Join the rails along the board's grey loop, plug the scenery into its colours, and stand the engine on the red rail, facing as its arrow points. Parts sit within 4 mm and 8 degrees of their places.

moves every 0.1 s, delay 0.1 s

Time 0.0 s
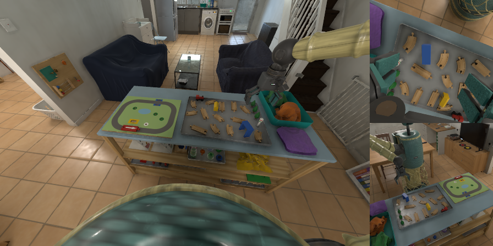C547 R592594378500600500400500509112e644490280

hold
B500500503
B500500510
R499500500 B500500520
R498500501 B500500531
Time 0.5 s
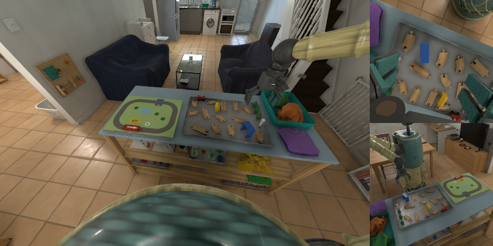C547 R592594378500600500400500509112e644490279

B500500541
R498500501 B500500550
B500500558
B500500564
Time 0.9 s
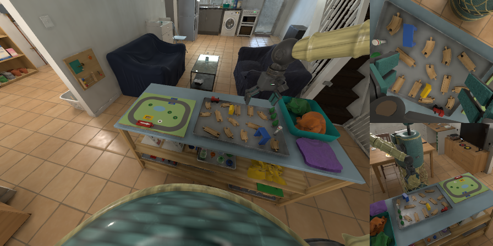C547 R591594378500600500400500509112e645490277

R498499501 B500500570
B500500575
B500500579
B500500581
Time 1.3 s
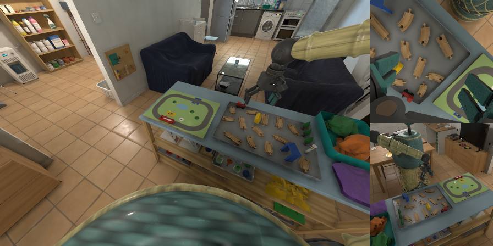C547 R591594379500600499400500509112e643490281

B500500581
B500500581
B500500578
B500500575
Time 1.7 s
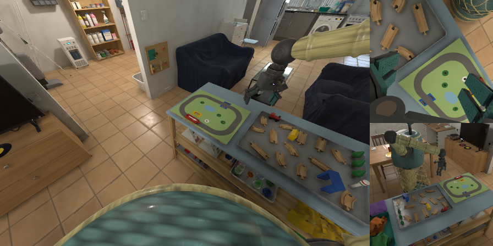C547 R591594378500600499400500509112e643490281

B500500569
B500500564
R500500499 B500500557
B500500548
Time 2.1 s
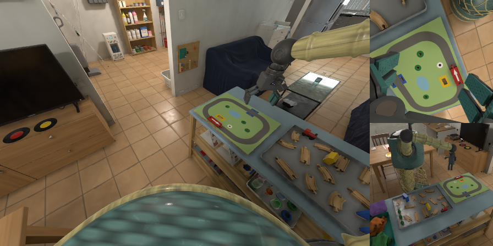C547 R591594378500600499400500509112e643490281

B500500539
R501499499 B500500530
R501499499 B500500519
B500500509
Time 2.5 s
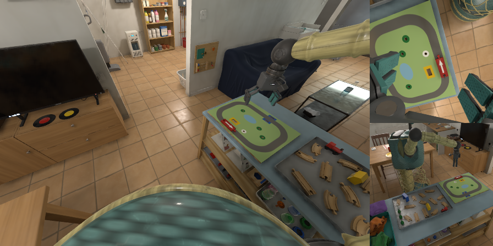C547 R592594378500600499400500509112e644490280

R501499498 B504500502
B513500499
R500501501 B523500499
B533500500
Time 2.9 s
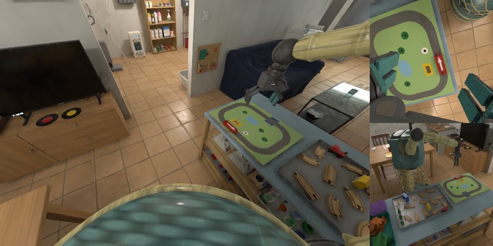C547 R592594378500600500400500509112e644490280

B542500500
B550500499
B556500499
B562500500
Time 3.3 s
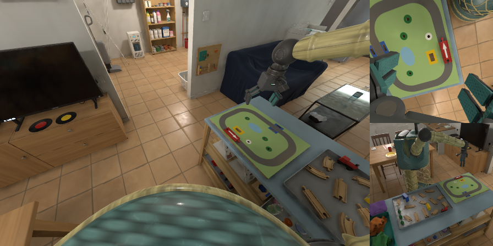C547 R592594378500600500400500509112e644490277

B567500500
B569500500
B569500500
B567500500
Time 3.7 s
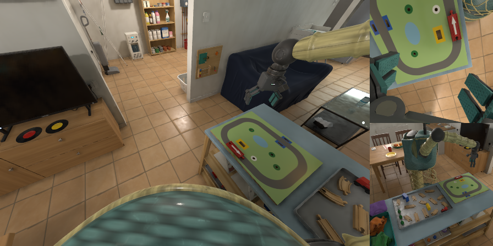C547 R592594378500600499400500509112e644490276

B565500500
B560500500
B553500500
B545500500
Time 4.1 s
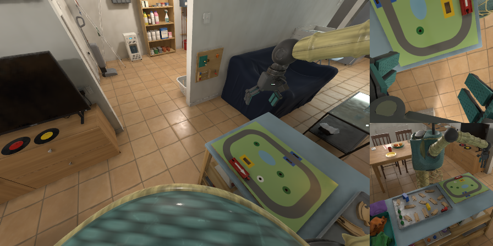C547 R592594378500600499400500509112e644490277

B537500500
B528500500
B517500500
B506500499
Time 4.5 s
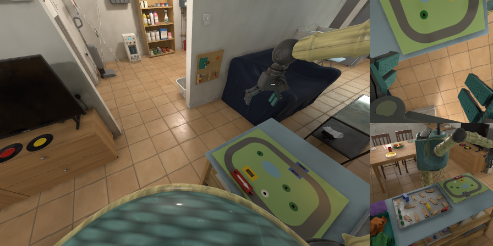C547 R592594378500600499400500509112e644490279

B501500495
B500500488
B499500479
R501501500 B499500471
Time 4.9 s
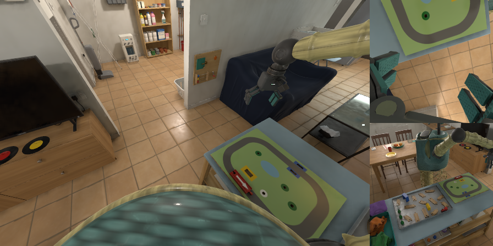C547 R592594378500600499400500509112e644490281

R501499498 B500500463
B500500456
R500500500 B500500449
B500500442
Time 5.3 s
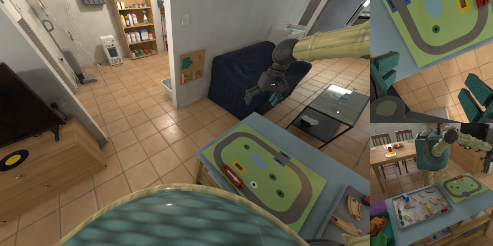C547 R592594378500600499400500509112e643490283

B500500436
R500499499 B500500431
B500500427
B500500423
